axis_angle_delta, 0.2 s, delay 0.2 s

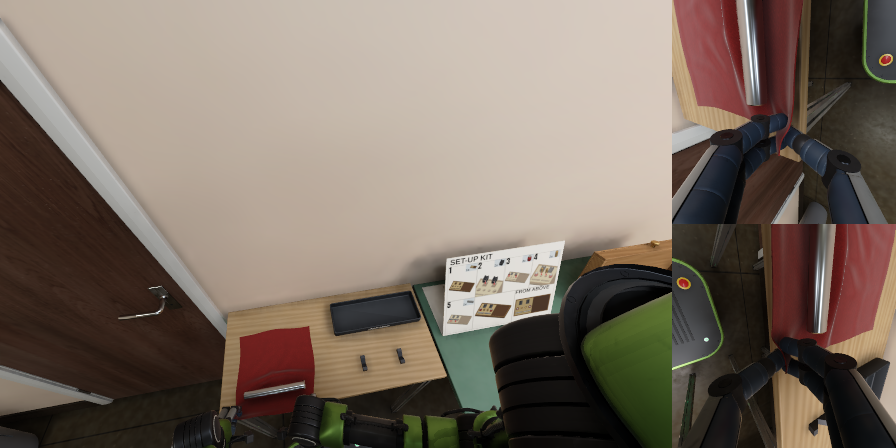R 250 10 893, 53 -2 -85, 85 -4 53, 0, tips 0 -3 145, 12 4 147, -12 4 147. L 286 221 893, 51 -13 -85, -82 21 -53, 0, tips 0 3 145, 12 -4 147, -12 -3 147. Base. Camera 105 -22 1828, 63 -19 -75, -29 -96 0

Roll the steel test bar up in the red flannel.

right position: 3.7 -0.5 2.3; rotation: 0.06 1.00 0.00 9.3; thumb: 0.0 2.7 -1.8; index: 0.0 -2.3 -1.3; middle: 0.0 -2.3 -1.3
left position: 3.4 -0.5 2.4; rotation: 0.21 0.98 -0.05 8.8; thumb: 0.0 -2.6 -1.7; index: 0.0 2.2 -1.3; middle: 0.0 2.2 -1.3
base: 0.0 0.0 0.0
